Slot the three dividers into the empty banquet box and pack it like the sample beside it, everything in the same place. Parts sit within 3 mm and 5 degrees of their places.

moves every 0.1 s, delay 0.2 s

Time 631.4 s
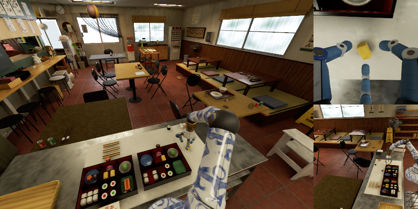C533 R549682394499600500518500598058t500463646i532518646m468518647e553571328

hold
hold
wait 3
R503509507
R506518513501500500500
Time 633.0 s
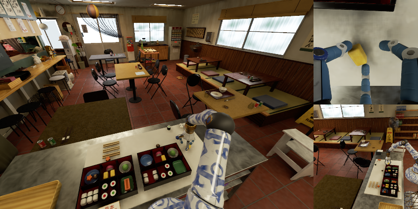C533 R551690398500600501518499598058t500463646i532518646m468518647e554577332

Rt500505500i496498500m504498500
Rt500499500i496498500m500499500
Rt500502499i498499499m503497499
Rt500503499i498499499m504496498
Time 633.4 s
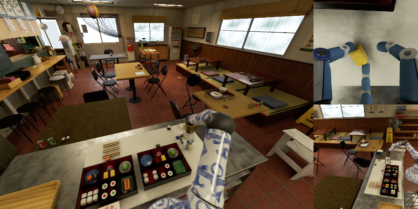C533 R551690398500600501518499598047t500469647i527515646m472517647e554577332

Rt500505499i498499499m505497499
Rm504497499
hold
Rm503496499
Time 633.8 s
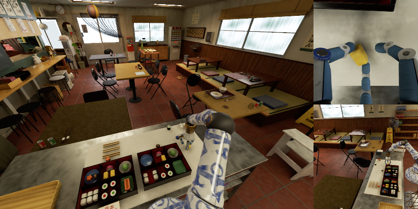C533 R551690397500600501518499598044t500469646i524514645m474516646e554577332

hold
R500498500
R500489500
R499478499500499500500
R491466495498495500500e498483488
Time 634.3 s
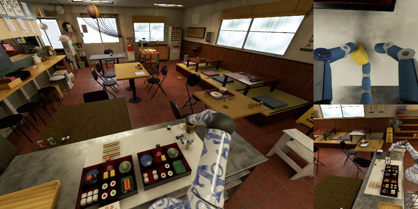C533 R551689397499600501518499598043t500470646i524514645m474516646e554576331

R480460490496489499500
R465470482494481498500
R450484475492473498500
R444495472490470499500
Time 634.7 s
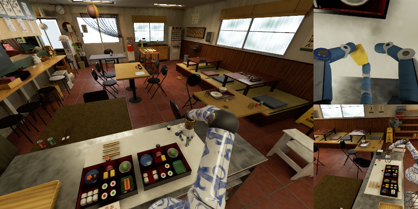C533 R545675394501600498506502600043t500470646i524514645m474516646e550567327

R442499472489469500500m502495499e482498506
R442501472489469501500
R443501471489469502500
R444501472488470503500
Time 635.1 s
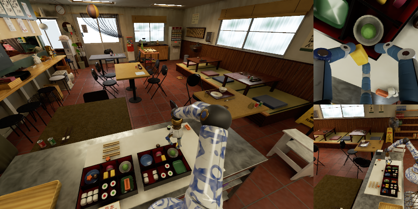C533 R525672384505599487468514594043t500470646i524514645m474516646e543565327

R447501473488473504500
R457501478491478504500e486511512
R468501484493483503500
R483500492496491502500
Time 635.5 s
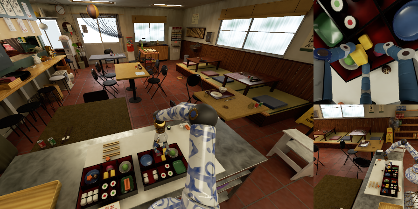C533 R499673370511596473428526565043t500470646i524514645m473516646e533568333

R494500497
hold
hold
hold
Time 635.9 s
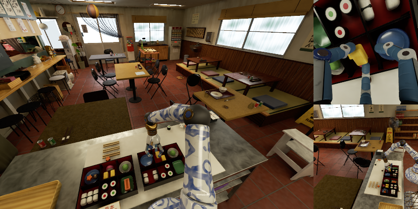C533 R492673366512595470421527554043t500470646i524514645m473516646e531570334

hold
R501500500
hold
R501500501
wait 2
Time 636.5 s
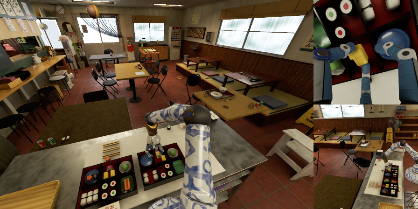C533 R493673367512595470421527555043t500470646i524514645m473516646e532570334

hold
R499509499499500498500
R498518499499500497500
R498522500499500497500
R498520500499500497500
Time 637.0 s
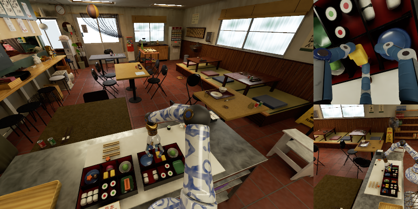C533 R493676367513594469421529555043t500470646i524514645m473516646e530572336

R498515499
R499510500500500499500
hold
R500501500t500502499m502497499
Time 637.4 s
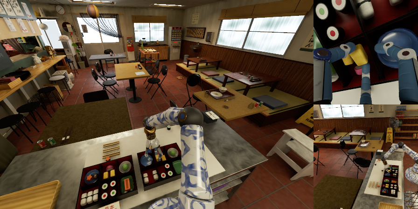C533 R492683366516593468422532554043t500470646i524514645m473516646e528576339

Rt500501500m501499500
Rt500499500i501500500m499500500
Rt500499500i501501500m499501500
Rt500498500i502501500m498501500
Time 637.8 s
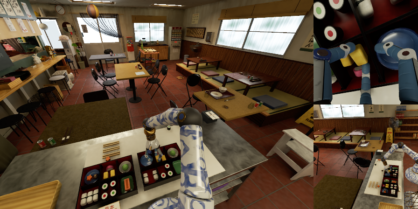C533 R492684366517593468422532554044t500469647i524514645m473516647e527577340

Rt500498500i503502500m498501500
Rt500498500m498501500
Ri503502501
Rt500499500i503502501m499500500
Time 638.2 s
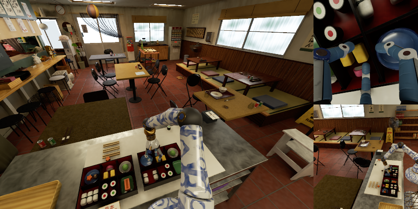C533 R492684366517593468422532554048t500467647i526515645m471517647e527577340

hold
hold
R500496500502503503500t500505500i497498501m505497500
R501493500505505506500
R502495499508508510500t500505500i496498500
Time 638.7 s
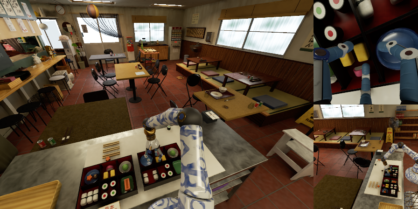C533 R492684366516593468423532555053t500466647i529517646m470518647e527577340

R502500500509509512500t500501500i498499500m501499500
R502503500507509512500t500504499i495497498m505497498
R502504500505507510500t500502500i498498500m502498500
R502505500503504506500t500503499i497498499m503498499
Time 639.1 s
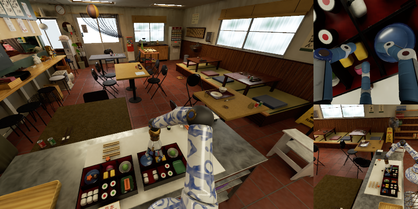C533 R492683367499598478426514566043t500471647i526515647m475515647e535571335

R500506500t500503499i497498499m503498499
Rt500501500i499499500m501499500
R500502500501500500500t500502499i497498499m503499499
Rt500502500
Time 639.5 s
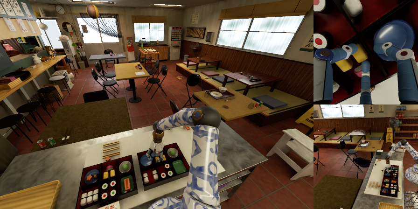C533 R492685367491598482429506570035t500474646i522512646m478513646e540570333

hold
Ri499500500
R502500501500497500500
R503500502500495500500
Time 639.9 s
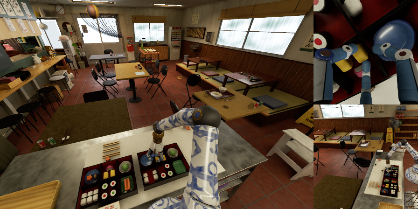C533 R492685367491598483429506570033t500474646i520511645m479514646e540570333

R502500501500496500500
R501499500m501498500
R502492500t500501500i501500500m500498500e505499497
R503484501t500499500i503501501m498500501e507494493
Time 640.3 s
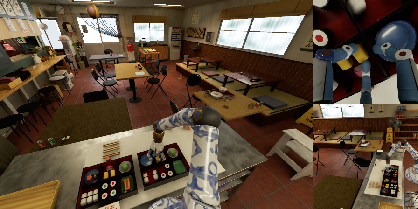C533 R493685367492598482426506567033t500474646i520512646m479514645e540570333

R507478502t500497501i503502501m496501501
R509476503i503502501
R507484502t500498500
Rm499501500
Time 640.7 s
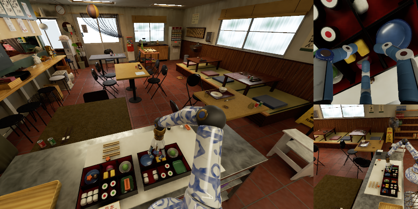C533 R495677368492598482426506567038t500473647i523513647m477513646e543566329

hold
hold
R487500501502498500500t500502500i497498500m502499500
R472500501504497500500t500504500i495497500m504498500
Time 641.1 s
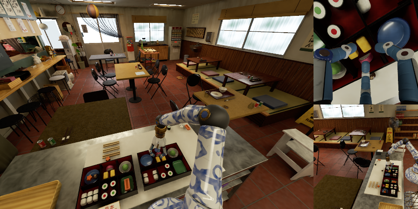C533 R496675368492598482426506567040t500472646i524514647m476514646e543566328

R457500501506496500500t500504500
R447500501508495500500t500501500i498499499m501499500
R442500502510494500500t500503499i495497498m504498499
R440500502510493500500t500501500i498499499m501500500e461502506
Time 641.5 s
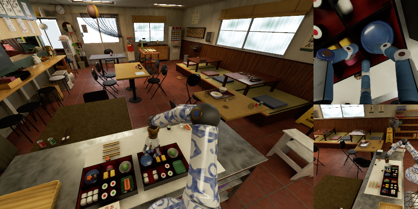C533 R479676369493599490422501562032t500476646i520512647m479512646e532565330

R440500502509493500500t500503499i496498499m504498499e460505505
R440500501509494499500e457506503
R440500501510494499500t500500501i500500501m500499500e455507501
R440500501510494499500i503502501m498501501e455509499
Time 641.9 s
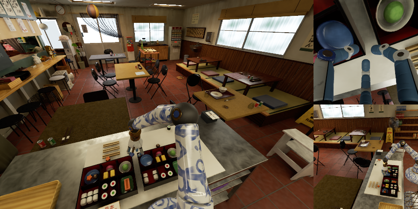C533 R454676370495600503416494554026t500478646i516510645m482511646e514567332

R440500502510494499500m498501501e454512498
R440500502510494499500
R442500502509494499500
R447501501509494498500
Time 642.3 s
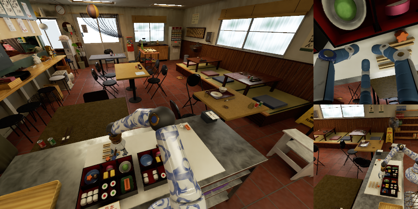C533 R428676371496599516411489545029t500477647i519511646m481511646e495573332

R460505501507495498500
R473508501505497499500
R488507502
hold
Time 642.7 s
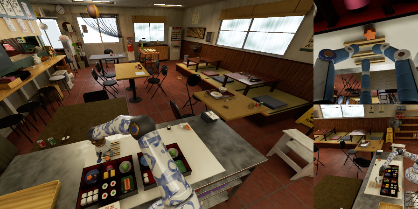C533 R410678371497597525408488538030t500477647i519512646m480511646e480580329

R501500500501500501500
R501499500
hold
Rt500498500i503501500m497502500
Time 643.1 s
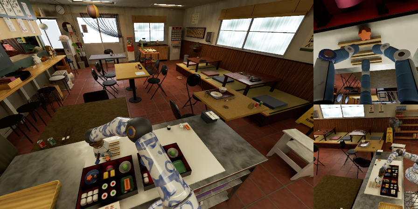C533 R409679371497596526408486537030t500477647i519512646m480511646e479581329

Rt500493500i506503500m494504500
Rt500494500
Rm496502500
hold
hold
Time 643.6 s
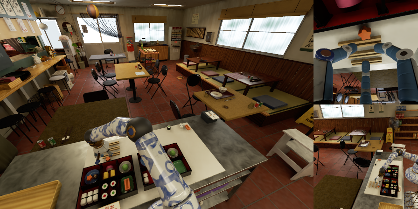C533 R409679372497596526408486537040t500472647i524514646m476514646e479580329

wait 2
R500501500
R500509501498503500500
R501518502496505500500
R501522503496506500500
R501521503496506500500
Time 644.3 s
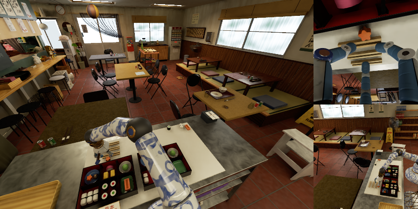C533 R409680372497597525409487539043t500471647i525515646m474515647e478582330

R500516502497505500500
R500511501498503500500
R500505500
R500501500
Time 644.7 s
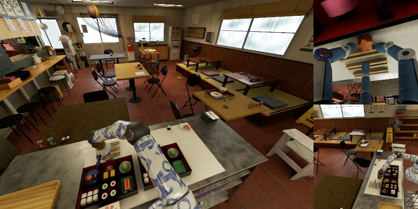C533 R410690373500598519413490548043t500471647i525515646m474515647e476590332

hold
Rt500504500i498499500m502499500
Rt500506500i496498500m504498500
Rt500506500
Rt500505500i496498500m504498500
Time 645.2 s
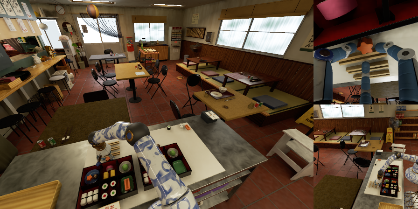C533 R410690373500598519413490548040t500473647i525514646m475514647e476590332

Rt500501500i501500500m504498500
Rt500502499i499499500m501500500
Rt500505498i495496498m503498498
hold
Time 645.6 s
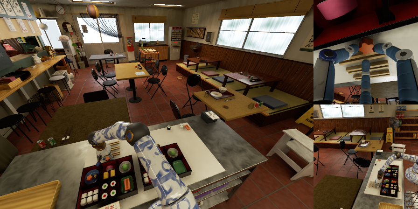C533 R410690373500598519413490548033t500477647i523514647m480512647e476590332

Rm503498499
hold
hold
R500490500
R503478499500501500500e507488499
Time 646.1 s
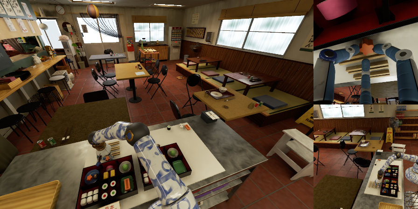C533 R410690373500598519413490548029t500478646i521513646m483510645e476590332

R514467498500506500500e516476498
R529464497500513501500
R545472495500520502500
R557485493500525502500
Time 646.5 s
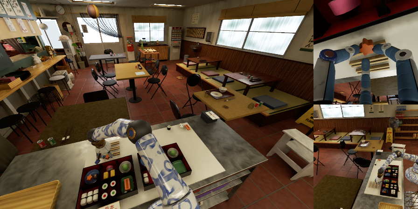C533 R412682372500598519415490551028t500479646i521513646m483510645e480584332

R563493493499527502500
R564496493500528502500
R564497493500528502500e529472484
R564497492501528501500e528475483
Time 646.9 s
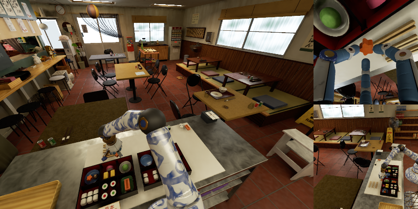C533 R434674370503598519437487576027t500479646i521513646m483510645e493567327

R563497493501527501500
R559498493501526502500
R545502494501520501500
R530506496500513500500
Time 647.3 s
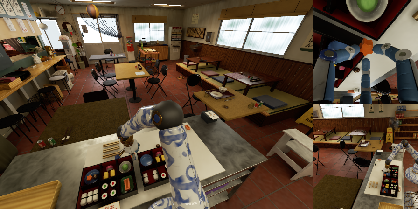C533 R464673366508598519477483596027t500479646i520513646m483510645e507554317

R515506499500507500500
hold
hold
hold
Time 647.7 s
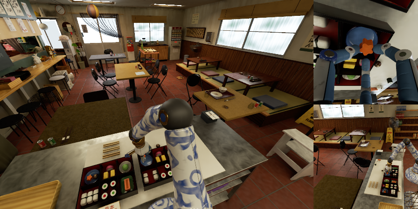C533 R475675365510598518494482598027t500479646i520513646m483510645e508552316

R500500500
hold
R500503500499500501500
R501509500498500502500
R501515501497499504500
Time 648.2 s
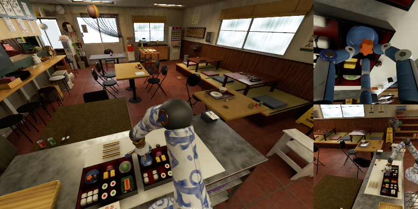C533 R475675365510598518494482598027t500479646i520513646m483510645e508553316

R501519501496499505500
R502519501496499505500
R502515500496499504500
R501511499497499503500
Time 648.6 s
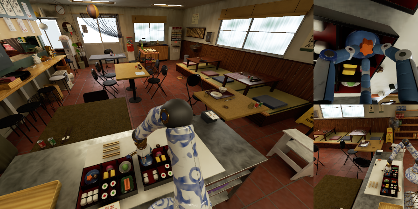C533 R475682365504599513494487599027t500479646i520513646m483510645e511557322

R500508500
R500505500499500501500
hold
Rt500501500i498498499
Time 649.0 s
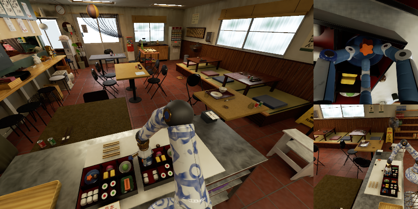C533 R476686365501600510493490599027t500479646i520513646m483510645e512559325

Rt500499500i499500500
Ri501501500m499501500
Rt500498500i502501500m498501500
Rt500498500i503501500m497502500
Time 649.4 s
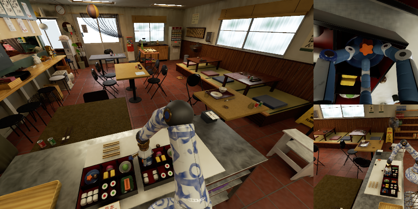C533 R476686365500600509493491599028t500478647i520513646m483510645e512559325

Rt500497500i503501500m497502500
hold
Rt500498500i501500500m497501501
Rt500498500i500499500m497501501
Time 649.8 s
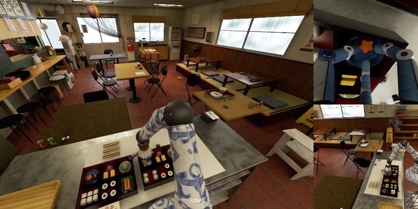C533 R476686365500600509493491599035t500475647i524515646m480512645e512559325

hold
Rm498501501
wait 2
R499498500499503503500t500504500i496498500m503498500
R499498499498506505500
R500501500498505504500t500502500i499499500m502499500
